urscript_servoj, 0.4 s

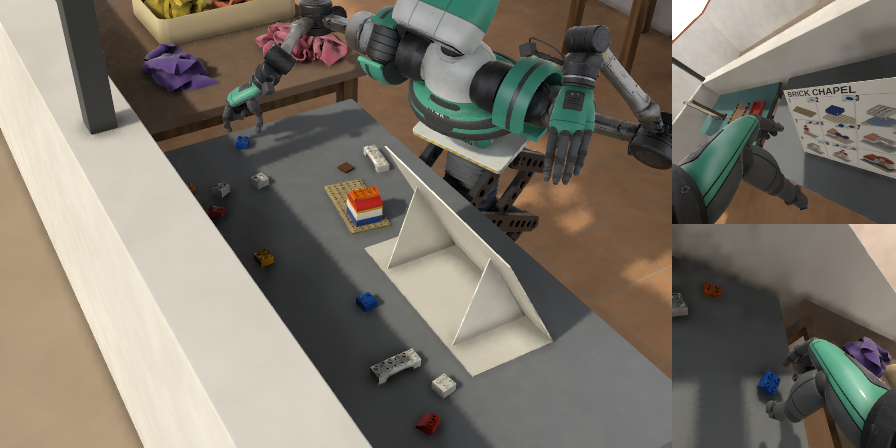R joints 134 104 -113 137 -129 91 -99, 428 -426 55, -1 0 -100, 64 -77 -1, 40, tips 16 9 124, 15 84 126, 6 43 74, -10 40 66, -22 39 60. L joints 53 93 20 116 88 -114 43, 390 423 337, 0 0 -100, -91 -42 0, 96, tips 15 12 123, 21 -106 124, 4 -106 125, -13 -107 122, -28 -104 102. Torso joints 110. Base. Camera 1584 971 1189, -57 -53 -63, -68 73 0
servoj([2.3347, 1.8218, -1.9646, 2.3864, -2.2529, 1.5959, -1.7232]) # right
rq_move(150) # right
set_thumb([0.016, 0.009, 0.124]) # right
set_index([0.015, 0.084, 0.126]) # right
set_middle([0.006, 0.043, 0.074]) # right
set_ring([-0.010, 0.040, 0.066]) # right
set_little([-0.022, 0.039, 0.060]) # right
servoj([0.9258, 1.6189, 0.3548, 2.0183, 1.5288, -1.9826, 0.7548]) # left
rq_move(0) # left
set_thumb([0.015, 0.012, 0.123]) # left
set_index([0.021, -0.106, 0.124]) # left
set_middle([0.004, -0.106, 0.125]) # left
set_ring([-0.013, -0.107, 0.122]) # left
set_little([-0.028, -0.104, 0.102]) # left
set_torso([0.110])
set_base([0.000, 0.000, 0.0000])

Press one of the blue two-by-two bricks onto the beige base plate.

servoj([2.3085, 1.8039, -1.9869, 2.3705, -2.2797, 1.5781, -1.6773]) # right
rq_move(172) # right
set_thumb([0.015, 0.015, 0.125]) # right
set_index([0.015, 0.076, 0.126]) # right
set_middle([0.006, 0.044, 0.074]) # right
set_ring([-0.010, 0.041, 0.066]) # right
set_little([-0.021, 0.039, 0.060]) # right
servoj([0.9247, 1.6206, 0.3543, 2.0179, 1.5297, -1.9808, 0.7552]) # left
set_base([0.000, 0.000, -0.0001])
